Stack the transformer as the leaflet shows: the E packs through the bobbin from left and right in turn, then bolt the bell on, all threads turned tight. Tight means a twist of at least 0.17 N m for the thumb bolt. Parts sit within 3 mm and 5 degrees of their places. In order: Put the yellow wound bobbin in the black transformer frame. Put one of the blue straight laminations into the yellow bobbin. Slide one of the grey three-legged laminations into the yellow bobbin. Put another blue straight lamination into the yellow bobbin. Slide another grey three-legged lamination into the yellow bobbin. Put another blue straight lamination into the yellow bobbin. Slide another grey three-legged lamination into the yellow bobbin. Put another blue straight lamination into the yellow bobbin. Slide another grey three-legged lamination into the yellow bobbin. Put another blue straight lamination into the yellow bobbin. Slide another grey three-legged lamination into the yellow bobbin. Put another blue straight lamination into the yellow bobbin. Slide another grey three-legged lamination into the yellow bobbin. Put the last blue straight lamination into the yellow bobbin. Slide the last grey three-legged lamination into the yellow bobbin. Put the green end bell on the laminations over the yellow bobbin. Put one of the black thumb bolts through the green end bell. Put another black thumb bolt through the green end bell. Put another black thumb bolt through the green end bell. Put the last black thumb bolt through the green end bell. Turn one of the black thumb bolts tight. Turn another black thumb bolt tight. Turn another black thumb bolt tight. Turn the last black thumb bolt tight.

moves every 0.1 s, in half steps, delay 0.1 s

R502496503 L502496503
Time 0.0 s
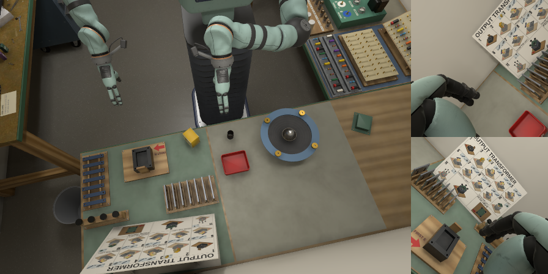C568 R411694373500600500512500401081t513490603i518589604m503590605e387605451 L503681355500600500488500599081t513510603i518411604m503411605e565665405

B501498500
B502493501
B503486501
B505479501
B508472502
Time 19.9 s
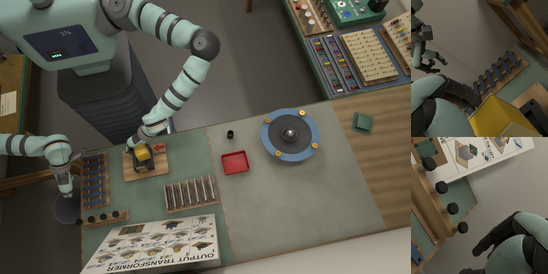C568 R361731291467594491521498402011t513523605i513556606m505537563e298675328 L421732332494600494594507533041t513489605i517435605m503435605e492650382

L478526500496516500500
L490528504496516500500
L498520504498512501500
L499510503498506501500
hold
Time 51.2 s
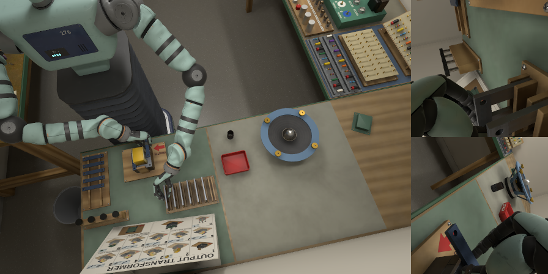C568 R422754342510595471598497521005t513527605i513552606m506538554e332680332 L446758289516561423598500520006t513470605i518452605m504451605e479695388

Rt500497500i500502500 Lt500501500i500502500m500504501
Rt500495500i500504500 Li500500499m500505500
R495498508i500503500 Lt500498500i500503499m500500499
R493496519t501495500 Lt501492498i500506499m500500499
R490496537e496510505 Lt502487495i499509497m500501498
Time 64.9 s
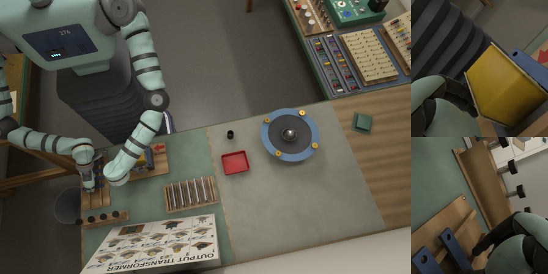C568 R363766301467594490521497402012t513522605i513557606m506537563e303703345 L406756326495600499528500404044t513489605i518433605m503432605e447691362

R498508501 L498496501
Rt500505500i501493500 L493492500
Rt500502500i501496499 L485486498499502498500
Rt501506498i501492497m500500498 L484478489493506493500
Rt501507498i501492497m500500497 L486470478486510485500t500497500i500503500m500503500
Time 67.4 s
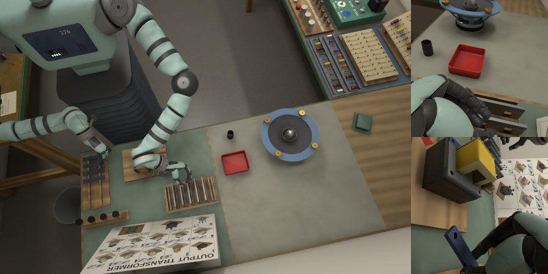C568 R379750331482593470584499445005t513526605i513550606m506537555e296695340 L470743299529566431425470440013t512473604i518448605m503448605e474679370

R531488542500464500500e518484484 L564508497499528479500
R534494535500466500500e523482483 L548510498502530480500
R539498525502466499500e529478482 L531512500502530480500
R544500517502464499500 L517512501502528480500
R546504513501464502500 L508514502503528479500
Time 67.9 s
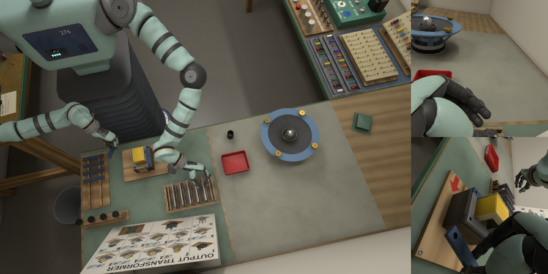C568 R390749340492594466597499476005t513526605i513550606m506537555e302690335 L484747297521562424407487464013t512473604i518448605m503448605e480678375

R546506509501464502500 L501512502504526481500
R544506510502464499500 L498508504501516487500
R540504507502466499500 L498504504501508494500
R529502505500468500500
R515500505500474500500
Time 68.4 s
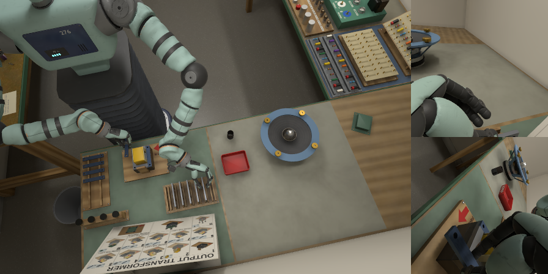C568 R402751341502594466600500507005t513526605i513550606m506537555e312683331 L485750298516562423402500480013t512473604i518448605m503448605e481679377

R504496502502486499500
R498496501
hold
R498498501500500500500
L498496501
hold
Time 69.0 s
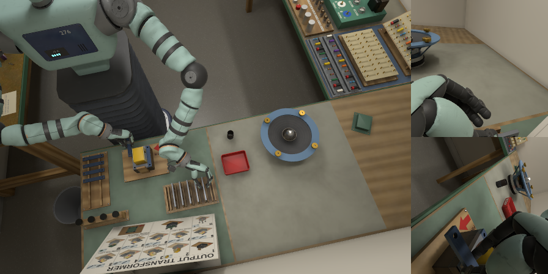C568 R404751342507594467598500520005t513526605i513550606m506537555e315680329 L485750298516562423402500480013t512473604i518448605m503448605e481679377

hold
R497496502 L496496500
R494496502 L494496502
hold
R497498502
Rt502509497i501492498 L498496501
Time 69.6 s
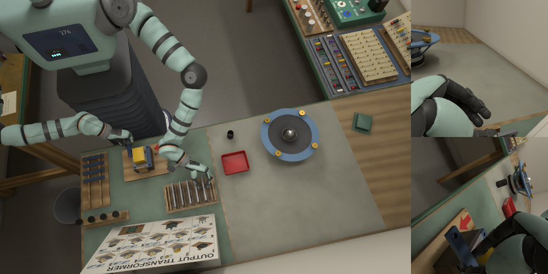C568 R404751342507594467598500520005t513526605i513550606m506537555e315680329 L484750297516562423402500480013t512473604i518448605m503448605e481679376

hold
R500498500t502514496i502488497 L498500501
R504500495502500499500t501515495i502485495m500500499 L497506502
R508504490502498496500t501515495i503484494 L497516502
R511508488502498496500m500501499 L498524501
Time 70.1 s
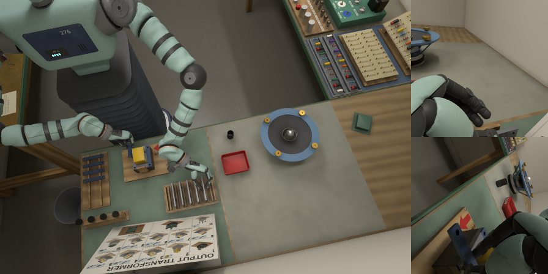C568 R404752341507594467598500520004t514528604i513551606m506537554e315680329 L484751297515562423402500480013t512473604i518448605m503448605e480679376

R510508489t500508498i501492498 L498526501t500496500i500504500m500505500
R506502494502500499500t500501500i499500500m500500501 L499520503
Rt500499500i499502500 L498512504i500505500m500505500
Rt500499500i500502500 Lt500497500i500505500m500505500
R498500501t500499500i499503500 L498498501t500497500i500505500m500505500
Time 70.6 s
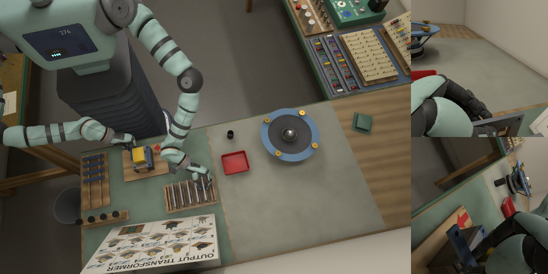C568 R407753339509595469598497521007t514525605i513551606m506538554e317680329 L484758297515562423402500480005t513470604i518452605m503453605e477684375

Rt500498499i499504500 Lt500501500i500505500m500501500
R498500504t500495499i500509499m500499502 Lt501497499i500502499m500501499
R496500512m500499504 Lt501491497i499505497m500503498
R492498529t500498500m500501504 Lt501486495i499507496m500504497
R488496548t499501501i500504500m500500503e491520508
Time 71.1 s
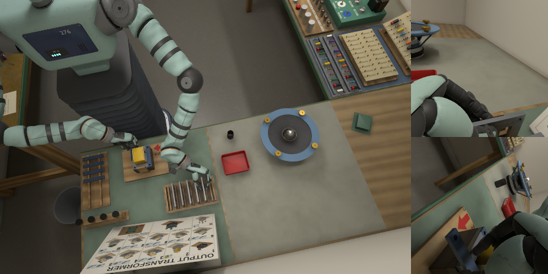C568 R407754340509595469598498521014t513521604i513559605m506537557e317680330 L484758297515562423402500480002t513469604i518455605m503454605e477684375

R483496556499500498500i500499500m499500504e488522510 L498490501i499508497m501505498
R477498550t499501500i500497500 L497480502
R472502534 L497464502
R468506513i500497500 L498448501
R476504496m500500501 L498434501
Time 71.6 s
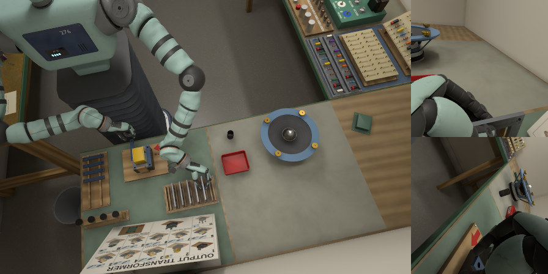C568 R401754352510594469598497520013t513522604i513558605m505537562e312686332 L484753297515562423402500480001t512468604i517455605m504455605e479682376

R491500489 L498426501
R500498481 L498434501
R505498471 L498454501
R506498468 L498472501
R505496471
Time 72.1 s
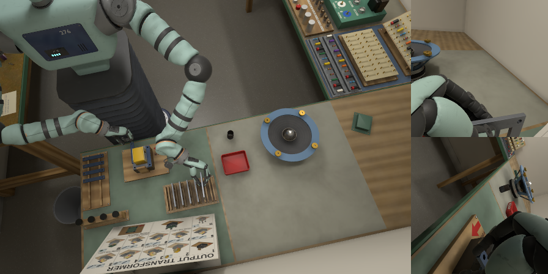C568 R400755346509595469598497521012t513522604i513557605m505536562e310685332 L484738297515562423402500480001t512468604i517455605m504455605e485672378

R504496476
R501496487
R498496494500500500500
hold
R498498501
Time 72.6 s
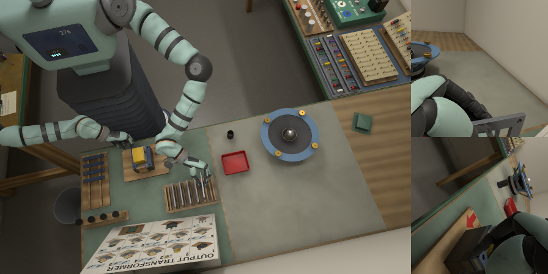C568 R401755341509595469598497521012t513522604i513557605m505536562e311682330 L484738297516562423402500480001t512468604i517455605m504455605e485671378

hold
hold
R497498499 L491496508491500508500
R498498497 L485498514482502516500
R499496498 L476498522476504522500
L467500530477504527500
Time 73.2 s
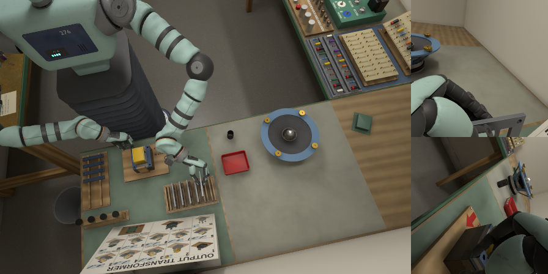C568 R401755341509595469598497521012t513522604i513556605m505536562e311681330 L483738298511557419402492481001t512468604i517455605m504455605e487672380

L462500534477504527500
R497498502500502500500 L460502535478504528500
R495498503500512500500 L460502535479504530500
R491496508500522500500 L459502533479504530500
R486492516499530498500 L461502532479504530500
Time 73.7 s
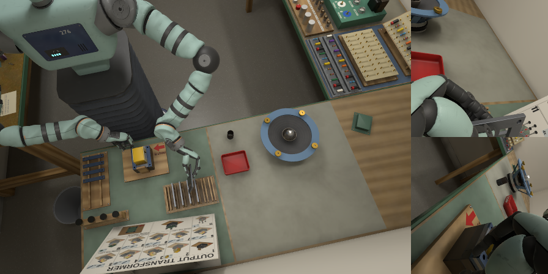C568 R401755341509595469598497519012t513522604i513556605m505537562e311683331 L473738306496541409407465488001t512468604i517455605m504455605e492674389

R481492522497536499500e485546524 L460502535482506531500
R476494518498536501500e486542526 L460502535484508531500
R472494508500536500500e481540526 L459502533485508533500
R464494492500536500500e476530525 L459502533487506535500
R459498476498536501500e471524521 L461504532489506535500
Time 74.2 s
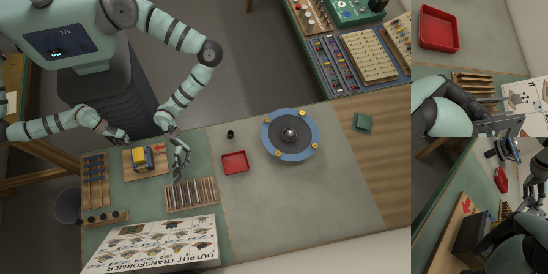C568 R396753344497595468599497484012t512522604i513556605m505537562e306694337 L461740316481519404424435502001t512468604i517455605m504454605e495677398

R453498459498538501500e467514516 L463506531491508534500
R448498448498538501500e464506511 L466510531493508533500
R446498442498536501500e465502508 L470514531495510534500
R445500440498536501500e467500507 L472518530497510535500
R445500440500536500500e469500508 L473520532499510536500
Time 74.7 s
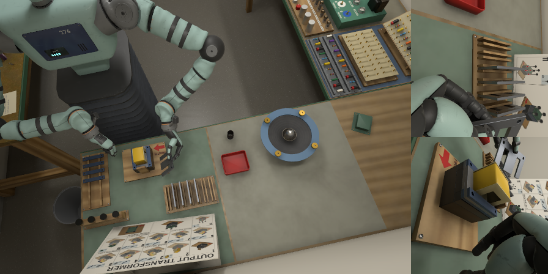C568 R384753334486594470589498454012t512522604i513556605m505537562e297698342 L452742323471505404447416512001t512468604i517455605m504454605e496679405

R447498439497536499500e474498507 L474522531501510535500
R448500441498536501500 L474522531504510536500
R450502444498538501500 L476522529507510533500
R458504453498538501500 L477520527509512532500
R470510467498536501500 L481516522510512531500
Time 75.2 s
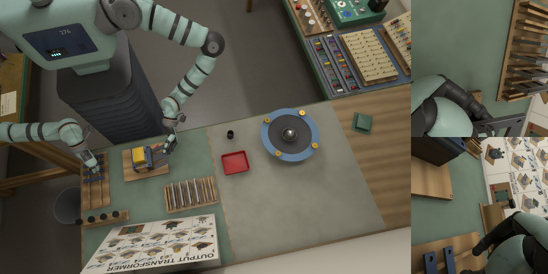C568 R369754317477594476567498426012t512522604i513556605m505537562e290698344 L445748332463495407480403514001t512468604i517455605m504454606e496682413

R482514479497536499500 L487510517512510526500
R488518489498536501500e526526514 L495504510509506518500
R495520496498536501500 L498498504504502510500
R499520498500534500500 Le501498497
R500514500500524500500
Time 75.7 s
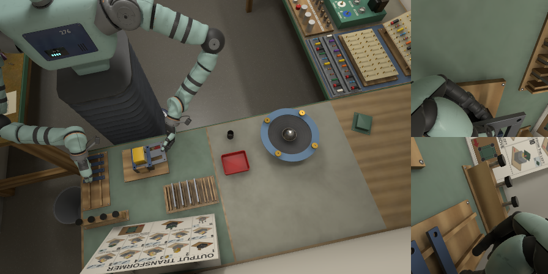C568 R362759310468594487533498406012t512522604i513556605m505537562e295705348 L441752336457493410505400505001t512468604i517455605m504454606e497684417

R498508501498514501500
Lt503488496i500506498m500506497
hold
hold
L491500501504502502500
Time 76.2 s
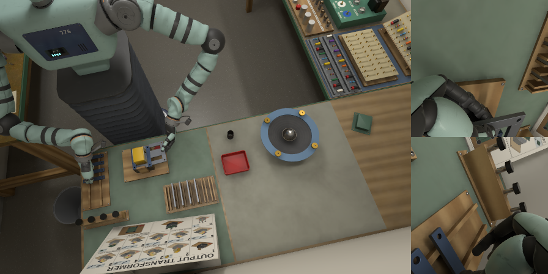C568 R362762310467594491521498402012t512522604i513556605m505537562e299708351 L441752336457493410505400505001t513468604i517455605m504454606e497683416

L486504500506504506500
L482506497507504507500
L477506498509504506500
L475504497506502506500
L476500496
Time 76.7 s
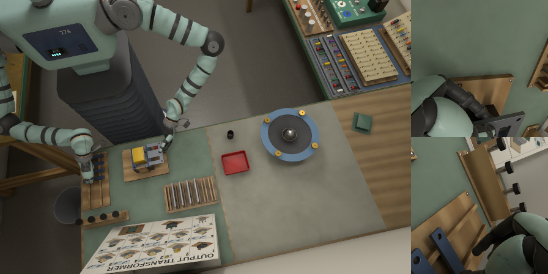C568 R362762310467594490521498402012t512522604i513556605m505537562e299708351 L438754336455496411509400500001t513468604i518455605m504454605e496684413

L479498497
L477498498500502500500
L479498497
L483498496
L490498499
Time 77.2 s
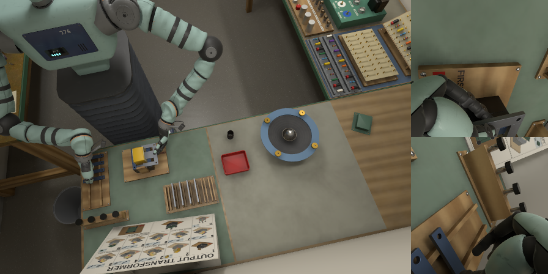C568 R362762310467594490521498402012t512522604i513556605m505537562e299708351 L432755334454497411511401498001t513468604i518455605m504454606e494686409

hold
L497496502
hold
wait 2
Lt501494498i500504498m500503498
Lt500499500i500501500m500501500
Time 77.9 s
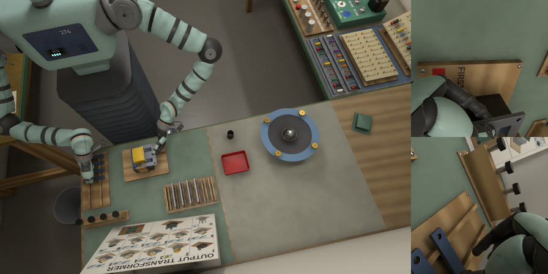C568 R362762310467594490521498402012t512522604i513556605m505537562e299708351 L431755334454497411511401498001t513468604i518455605m504454605e494686408

Lt500501500i500499500m500499500
Lt500501500i500498500m500498500
Lt500502500i500497500m500498500
Lt500503500i500497500m500497500
L501498502t500507500i500491500m500491500
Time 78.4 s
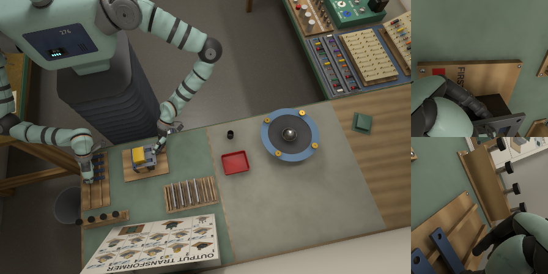C568 R362762310467594490521498402012t512522604i513556605m505537562e299708351 L431755334454497411511401498006t512471604i518452606m504452605e494686409

L507498503t500505500i500493500m500490500
L520496506t500504500m500494500
L530496509m500499500
L531496508503502501500
L528498506505504504500t501503500i500497500m499499500
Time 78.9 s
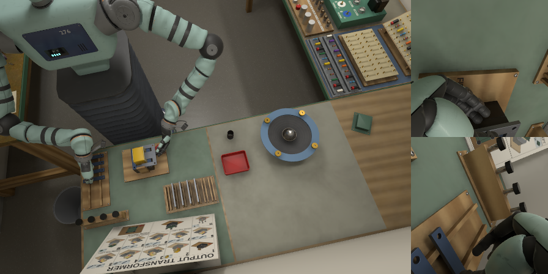C568 R362762310467594490521498402012t512522604i513556605m505537562e299708351 L436755335453497412511401498020t512476604i518445606m504443605e495685412

L518498503512510511500t500508500i500492500m499493500
L510496501520516516500t500512500i500488500m500489500
L507496500524518515500m500491500
L508496497527518516500
L508494497527518513500
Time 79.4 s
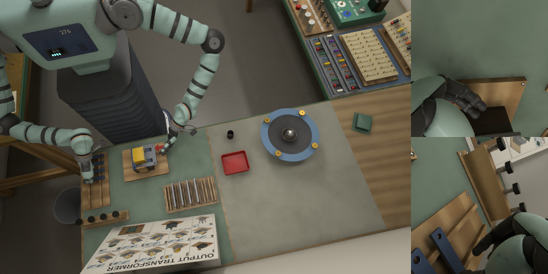C568 R362762310467594490521498402012t512522604i513556605m505537562e299708351 L440756335443505418521405479041t512487604i518433606m503433605e497683416

L508494497530518509500
L508494497532516506500
L508492497533514503500
L508492497532514498500
L505494497533514496500
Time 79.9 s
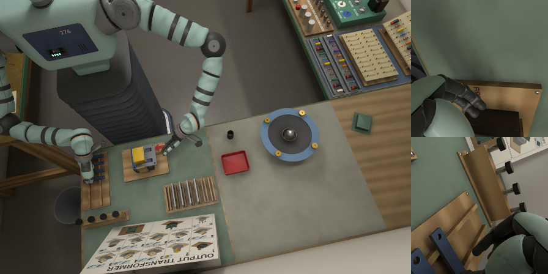C568 R362762310467594490521498402012t512522604i513556605m505537562e299708351 L443755335430523432522417449044t512489604i518432606m503433605e497678407

L505494497533510493500
L505492497534508490500
L502492496535508487500
L502494496534508486500
L498494497531504482500
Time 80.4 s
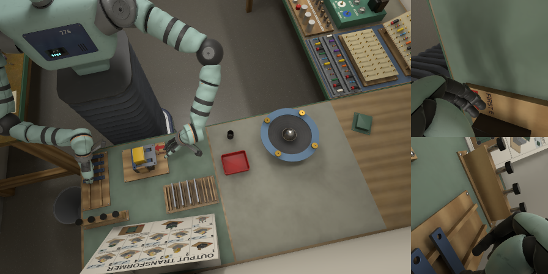C568 R362762310467594490521498402012t512522604i513556605m505537562e299708351 L445755334428549450510437423044t512489604i518432606m503432605e495671393

L493494497530502481500
L491494496529502479500
L488492496528500477500
L486492497527498476500
L486494497527498476500
